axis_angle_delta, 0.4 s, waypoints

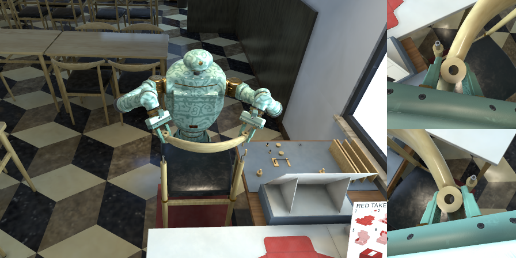R 634 -154 1111, 42 39 -82, 68 -73 0, 35. L 620 218 1112, 44 -36 -82, -63 -78 0, 35. Base. Camera 1582 -90 1976, -76 5 -65, 2 100 5

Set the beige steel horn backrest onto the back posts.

right position: 6.3 -0.9 -2.9; rotation: -0.12 -0.95 -0.30 1.2; gripper: 2.5
left position: 6.5 -0.8 -2.7; rotation: 0.17 -0.95 -0.24 1.0; gripper: 2.5
base: 0.0 0.0 0.0
